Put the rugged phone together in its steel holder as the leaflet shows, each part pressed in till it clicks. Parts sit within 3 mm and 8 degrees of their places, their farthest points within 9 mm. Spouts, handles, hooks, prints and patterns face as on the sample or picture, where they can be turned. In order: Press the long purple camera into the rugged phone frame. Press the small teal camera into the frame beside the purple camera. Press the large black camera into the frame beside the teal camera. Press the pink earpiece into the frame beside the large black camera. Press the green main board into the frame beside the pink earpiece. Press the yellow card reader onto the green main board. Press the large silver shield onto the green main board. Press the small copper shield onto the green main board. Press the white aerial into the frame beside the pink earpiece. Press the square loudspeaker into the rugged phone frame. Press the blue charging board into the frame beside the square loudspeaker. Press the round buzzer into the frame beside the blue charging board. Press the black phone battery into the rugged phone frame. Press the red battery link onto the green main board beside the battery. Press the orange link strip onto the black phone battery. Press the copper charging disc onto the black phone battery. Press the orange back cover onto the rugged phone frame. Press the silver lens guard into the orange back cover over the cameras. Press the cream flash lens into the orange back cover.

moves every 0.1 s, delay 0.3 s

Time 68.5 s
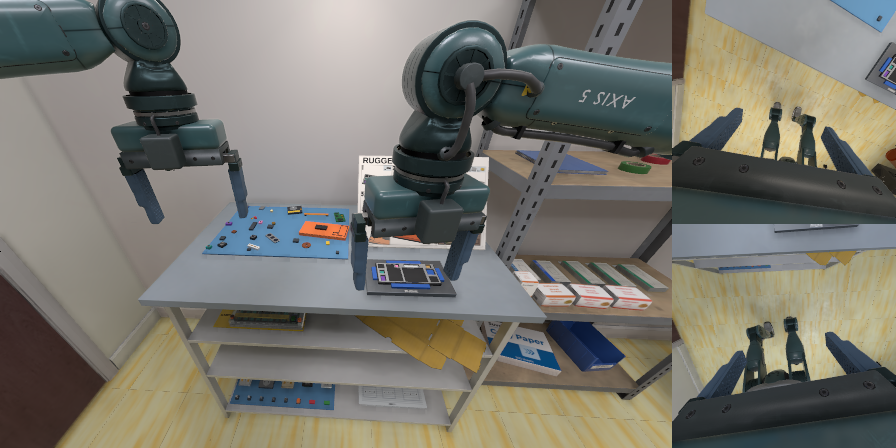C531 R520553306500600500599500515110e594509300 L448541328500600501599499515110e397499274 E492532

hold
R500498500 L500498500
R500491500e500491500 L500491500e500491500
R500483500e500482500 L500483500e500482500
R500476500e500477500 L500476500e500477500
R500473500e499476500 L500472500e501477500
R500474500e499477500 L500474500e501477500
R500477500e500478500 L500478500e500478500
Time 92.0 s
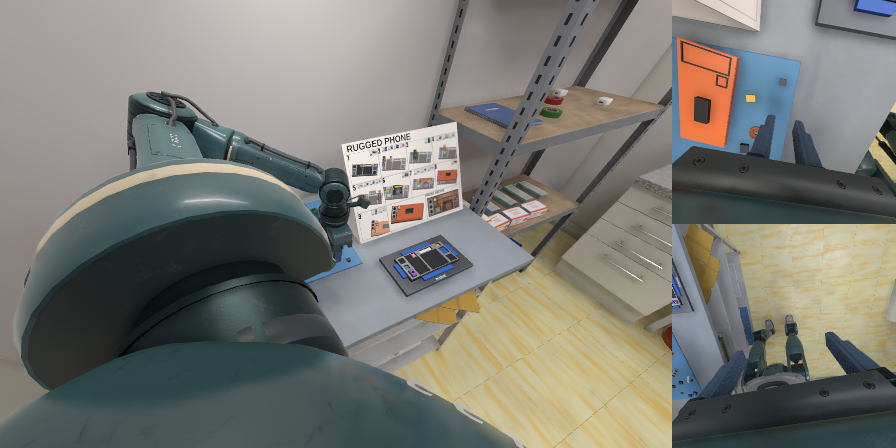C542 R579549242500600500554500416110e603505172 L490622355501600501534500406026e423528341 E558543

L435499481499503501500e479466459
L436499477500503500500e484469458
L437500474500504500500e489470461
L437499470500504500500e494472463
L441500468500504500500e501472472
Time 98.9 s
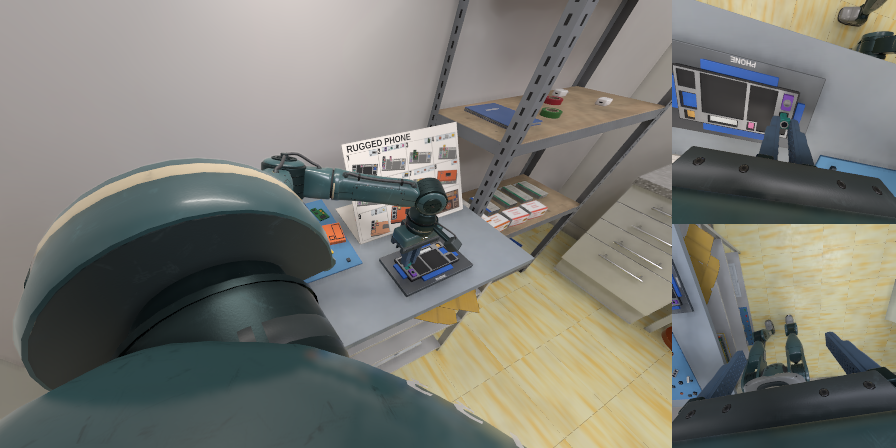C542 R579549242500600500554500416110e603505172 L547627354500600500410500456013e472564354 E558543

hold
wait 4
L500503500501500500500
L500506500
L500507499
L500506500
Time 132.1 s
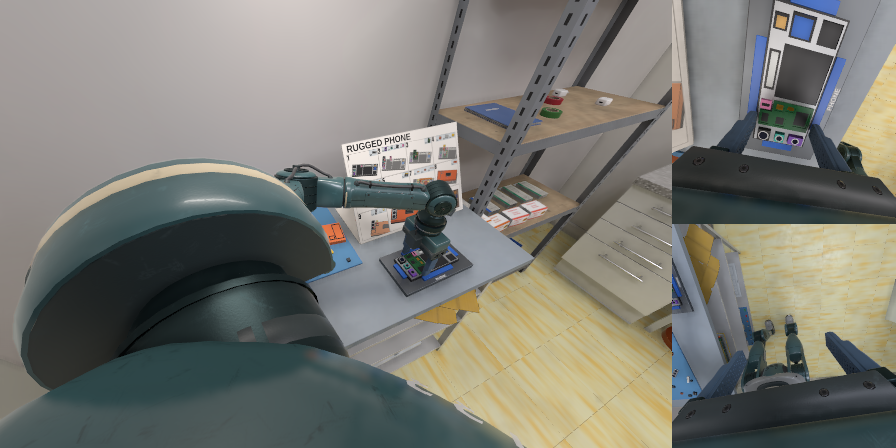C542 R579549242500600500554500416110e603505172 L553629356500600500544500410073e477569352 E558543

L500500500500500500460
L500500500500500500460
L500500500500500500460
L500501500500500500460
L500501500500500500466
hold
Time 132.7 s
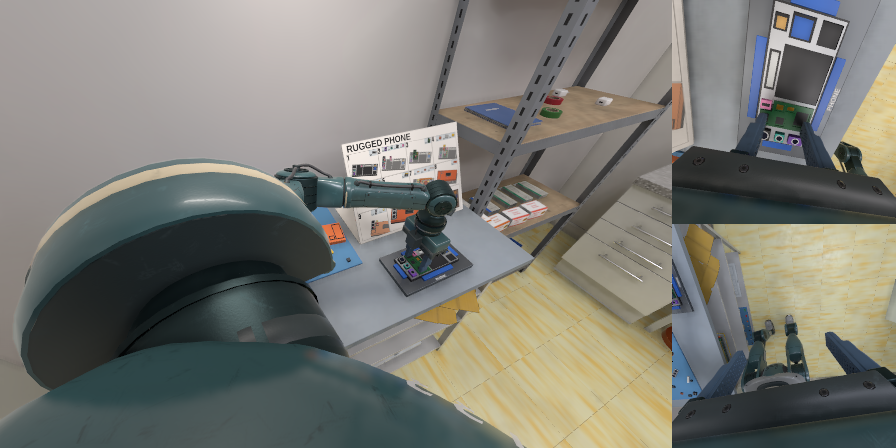C542 R579549242500600500554500416110e603505172 L553629356500600500544500410039e477569352 E558543

L500500500
hold
hold
hold
L502500501
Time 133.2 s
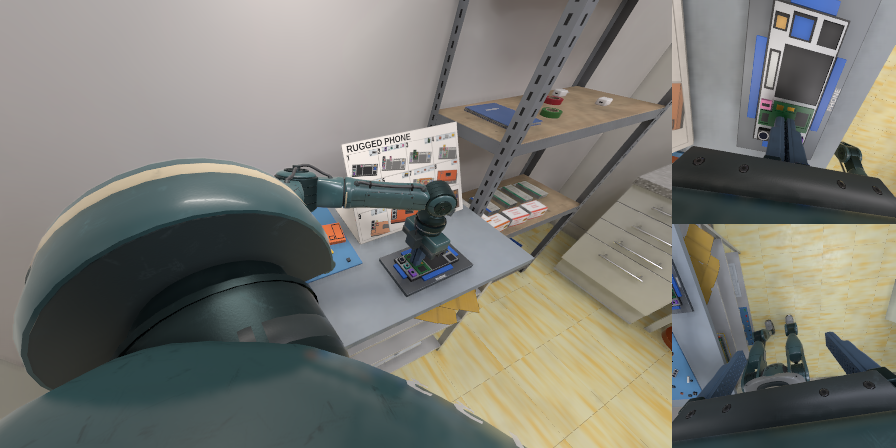C542 R579549242500600500554500416110e603505172 L553629356500600500544500410000e477569352 E558543

L506500503500499500500
L507501503
L504503502
L500507501
L499510500
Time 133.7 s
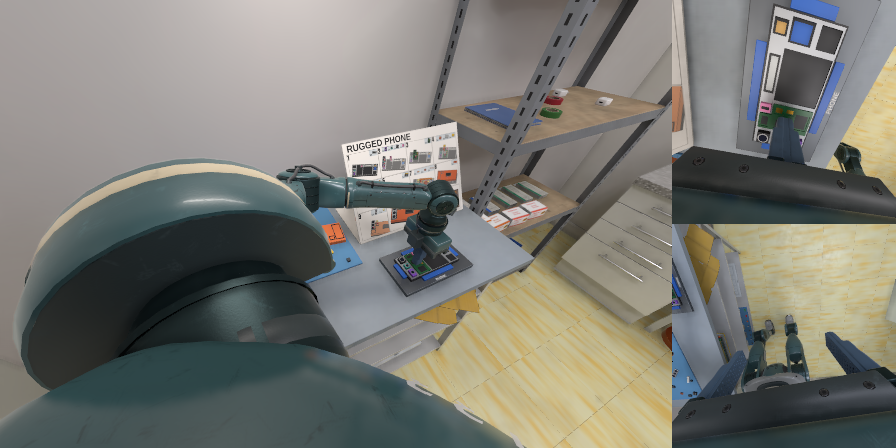C542 R579549242500600500554500416110e603505172 L554629357500600500545500411000e479569352 E558543

L499513499
L499518499
L499521499
hold
L499515500
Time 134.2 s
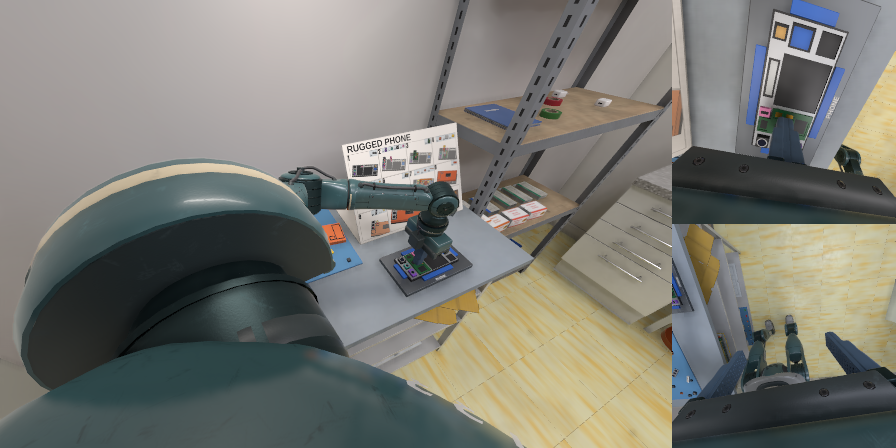C542 R579549242500600500554500416110e604505173 L555630358501600501545500411000e480570352 E558543

L499505500
L500497500
L500490500
L500486500
L499490499
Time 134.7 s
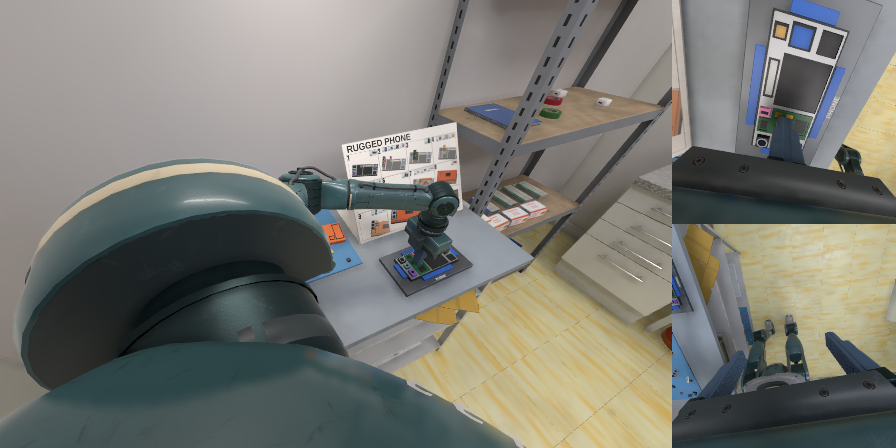C542 R579549242500600500554500416110e603505172 L554630357500600500545500411000e479569351 E558543

L500496500
hold
hold
hold
L497495500500502500524
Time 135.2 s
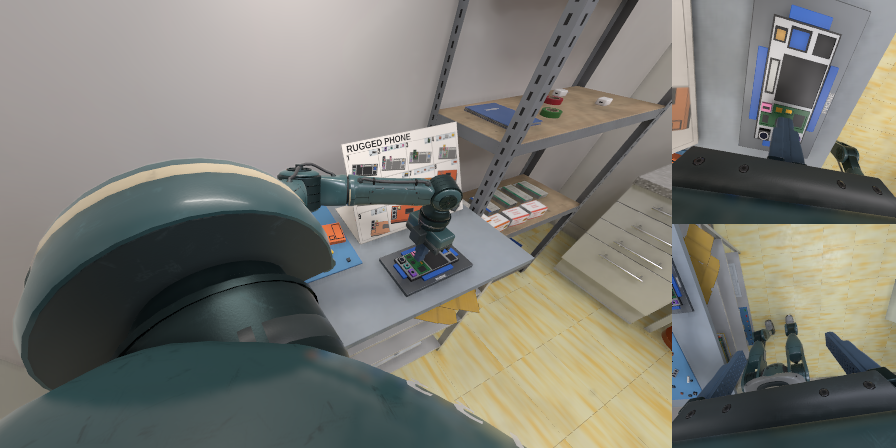C542 R579549242500600500554500416110e603505172 L554626357500600500545500411000e479568352 E558543

L491490502500507500500
L476489506500519500500
L461493509499531500500
L447497512499539500500
L439499514500541500500
L436500515500542500500
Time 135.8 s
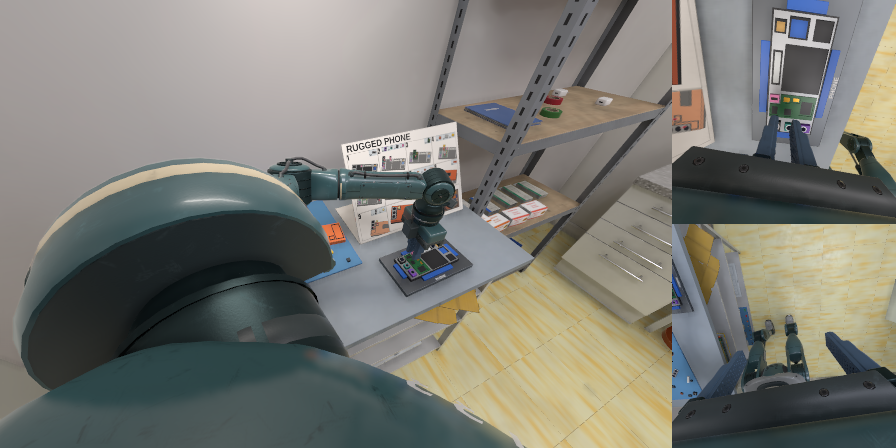C542 R579549242500600500554500416110e603505172 L545622359500600500521500402024e470564354 E558543

L436500515500542500500
L437502515500543500500
L441504513500542500500
L450508511500537500500
L462511509500530501500
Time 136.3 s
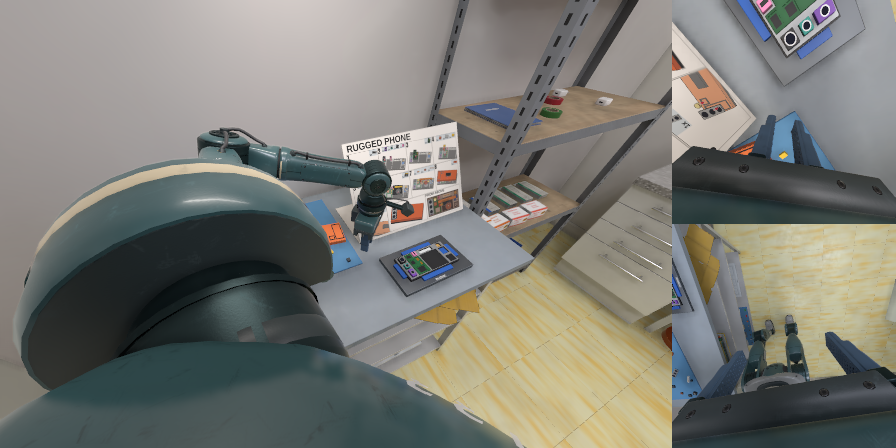C542 R579549242500600500554500416110e603505172 L513623367501600501448501415024e442547352 E558543

L476512506500518501500
L488511503500507500500
L495507501
L498504500
hold
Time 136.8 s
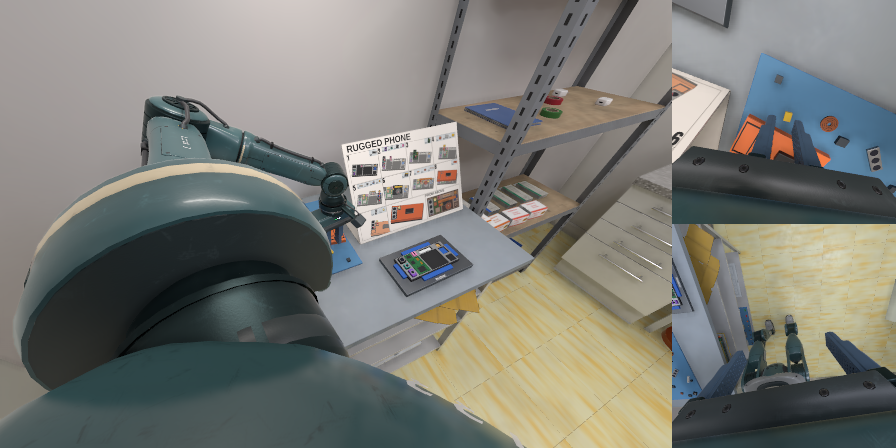C542 R579549242500600500554500416110e603505172 L496628370501600501417501445024e433536348 E558543

L500501500
hold
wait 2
L499506499500501500500
L498511498
L498513498499501500500
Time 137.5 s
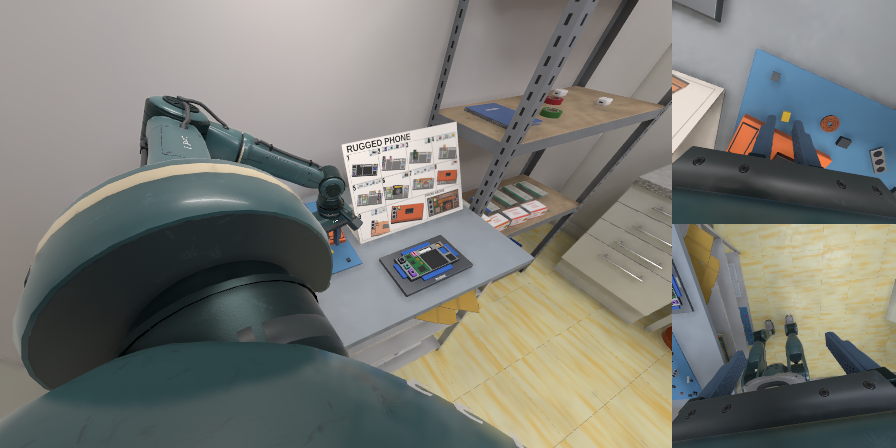C542 R579549242500600500554500416110e603505172 L495629370501600501417501445024e433536348 E558543

L500511499
L500508500
L500505500
hold
L500501500
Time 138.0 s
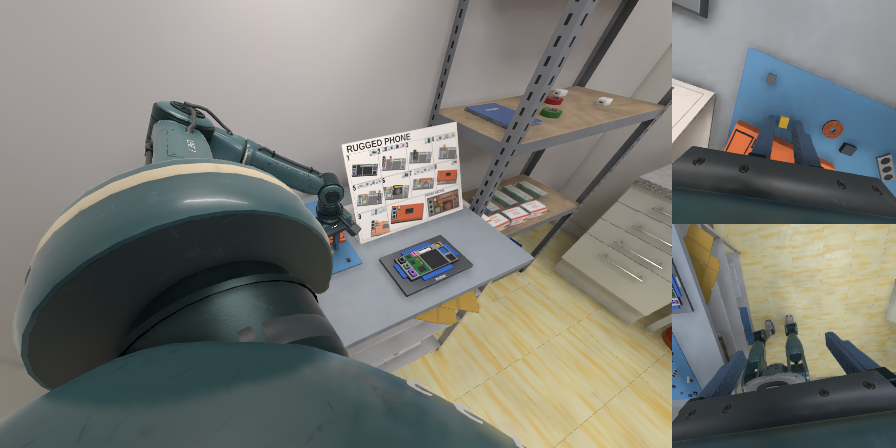C542 R579549242500600500554500416110e603505172 L494634370501600500416501446024e434539349 E558543

hold
hold
L500500500500500500476
hold
hold
hold
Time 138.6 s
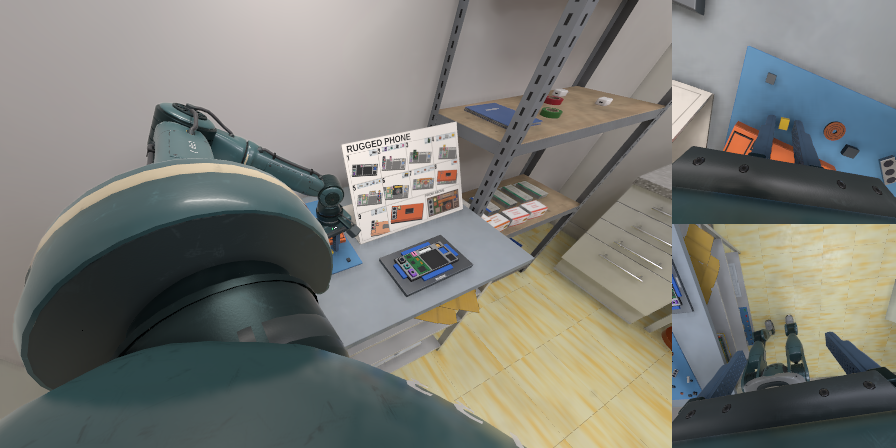C542 R579549242500600500554500416110e603505172 L494635370501600500416501446024e434539349 E558543

L500499500
L500493500
L502485500500499500500
L512476498500493501500
L526471496500484501500
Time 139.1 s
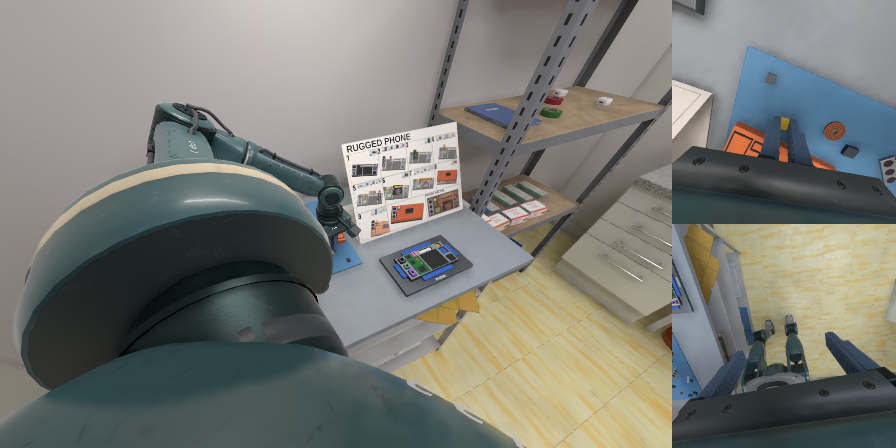C542 R579549242500600500554500416110e603505172 L494634370501600500416501446011e434538349 E558543

L545476494500470500500
L558485492500459500500
L565493491500453500500e544541513
L566498491500451500500e553538511
L565500491500451500500
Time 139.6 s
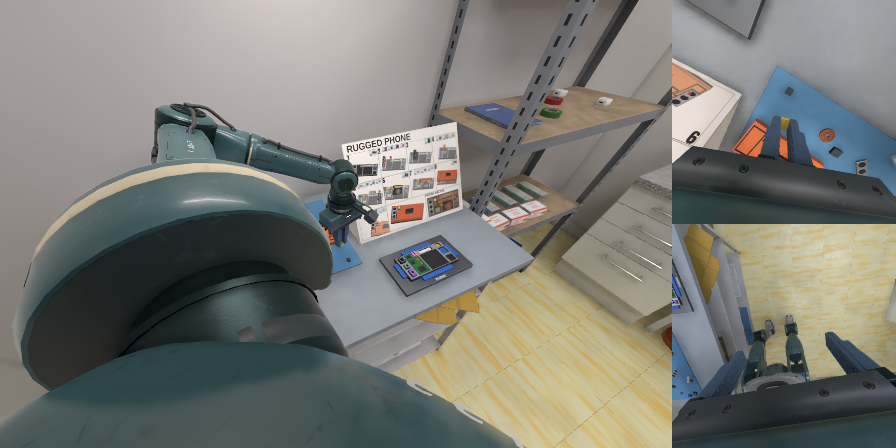C542 R579549242500600500554500416110e603505173 L508623368501600500437501423011e441546352 E558543

L561502490500452500500
L551505492501456500500
L540509494501462500500
L524510497501477499500
L511509498500491499500
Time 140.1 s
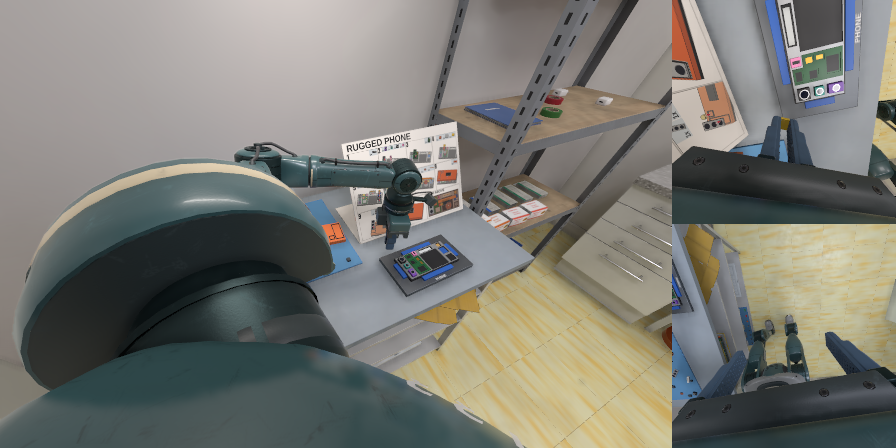C542 R579549242500600500554500416110e603505172 L540622364500600499517499401011e468563354 E558543

L503507499
L502504500500500500500
L501502500
hold
hold
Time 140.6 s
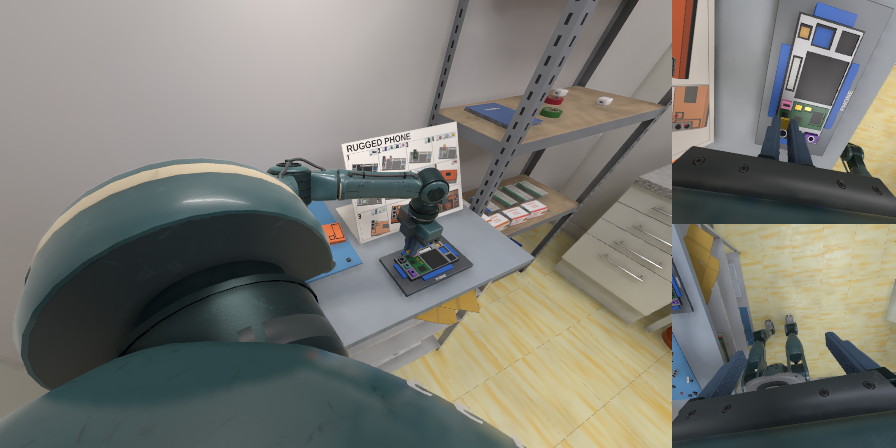C542 R579549242500600500554500416110e603505172 L550626362501600500544499410011e475567353 E558543

hold
hold
L499504500
L499507500
L499508500
L500506500
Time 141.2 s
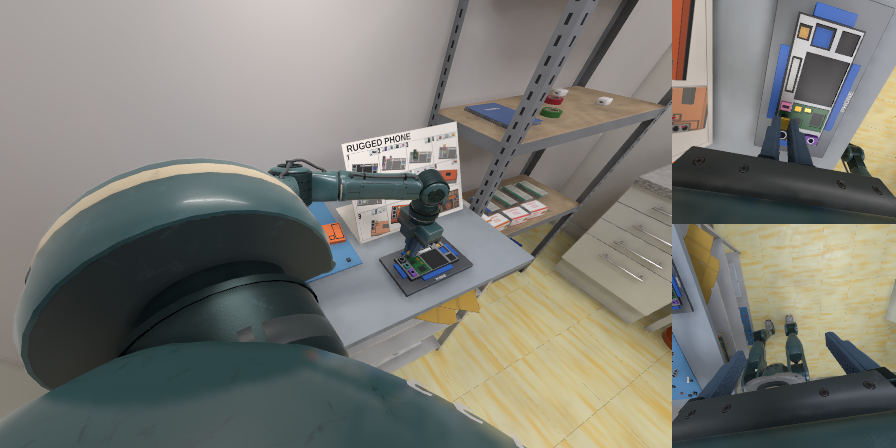C542 R579549242500600500554500416110e603505172 L550627362501600500544500410011e475567353 E558543

L500505500
L500505500
L500507499
L500509499
L500513499
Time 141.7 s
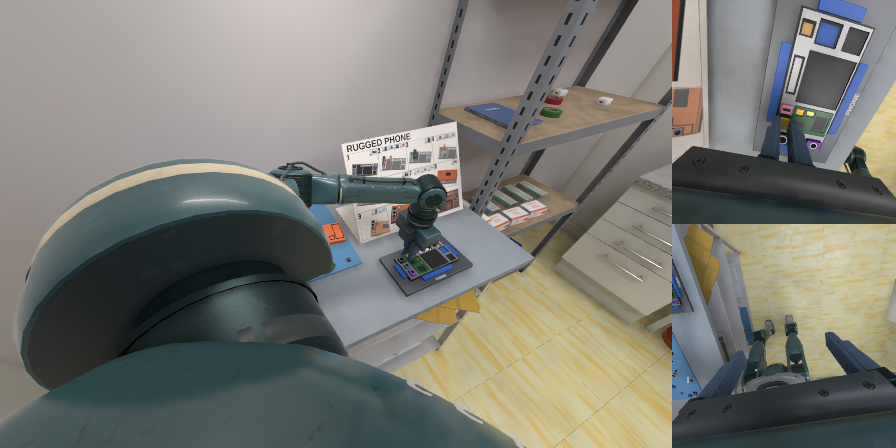C542 R579549242500600500554500416110e603505172 L549630362501600500544500410011e475568352 E558543

L499516499
hold
hold
L499511499
L499506499
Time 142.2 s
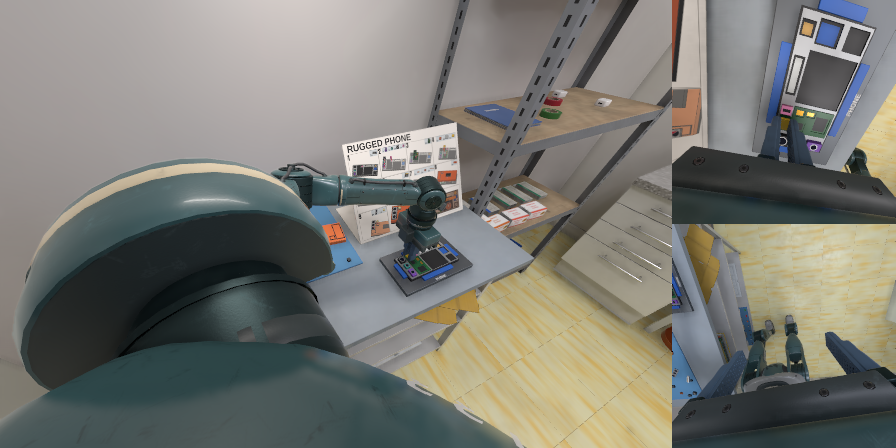C542 R579549242500600500554500416110e604505173 L550630363502600501544500410011e475568353 E558543

L499503499
L500502500
L500501500
hold
hold
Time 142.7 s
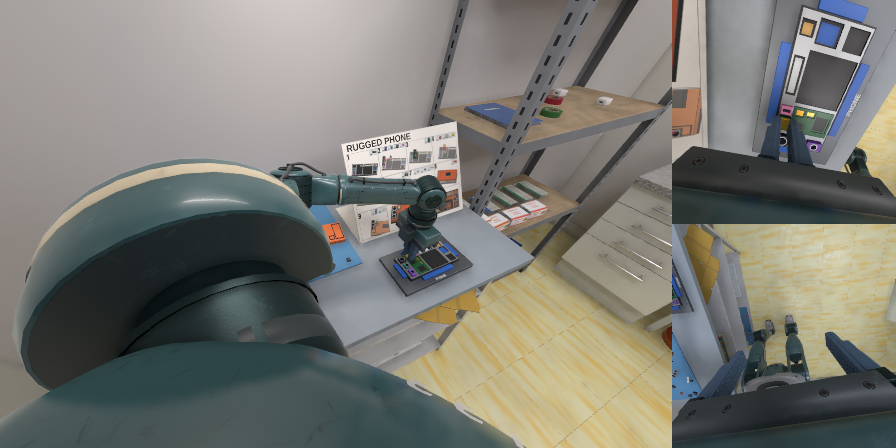C542 R579548242500600500554500416110e603505173 L550630362501600500544500410011e475568352 E558543

L500501500500500500525
L500500500
L500499500
L500497500
L500491500
L497486501
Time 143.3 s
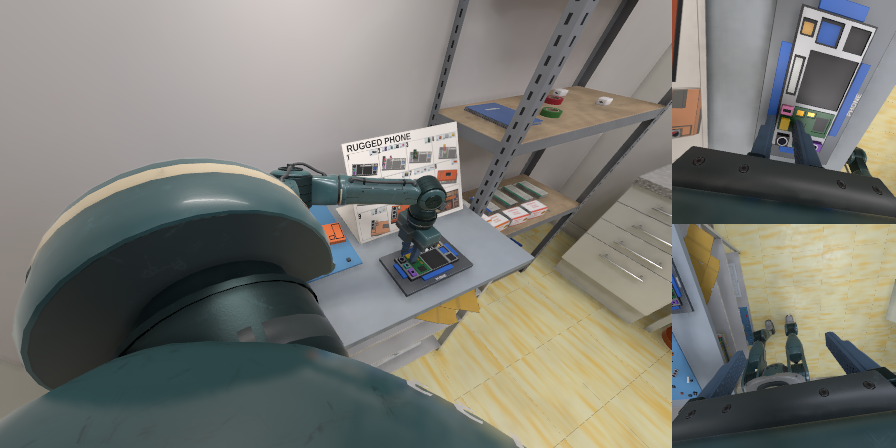C542 R579548242500600500554500416110e603505172 L549630362501600500544500410034e475568352 E558543

L482482503
L464483505
L447489505500501500500
L437496503499502500500
L432499499
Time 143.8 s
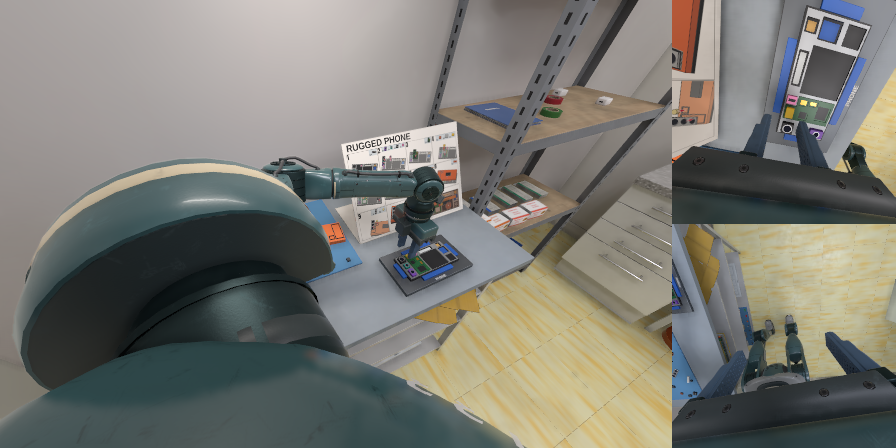C542 R579549242500600500554500416110e603505172 L542623363501600500544500410036e467564354 E558543

L432499497500502500500
L432500495500502501500
L432500493499502501500
L432499493499502500500
L432499493500502500500e472443475
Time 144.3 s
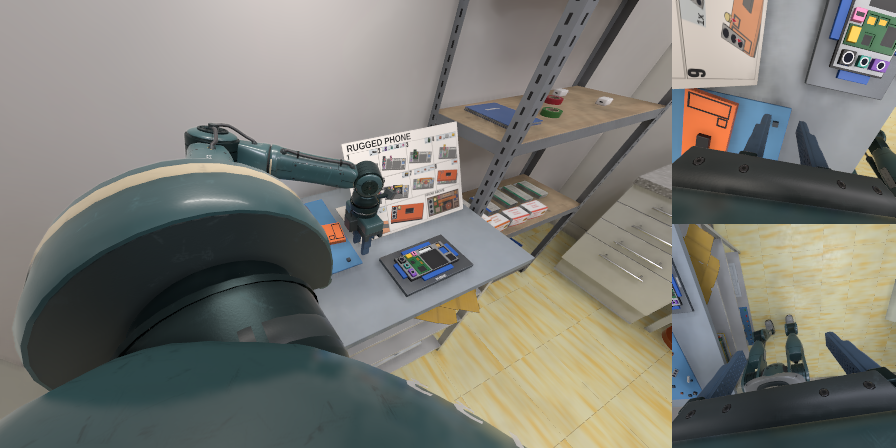C542 R579549242500600500554500416110e603505172 L508622363501600501541500409036e438543351 E558543

L432499494500502500500
L432499496500502500500
L431499499500502501500
L433500502500502500500
L432500507500502500500
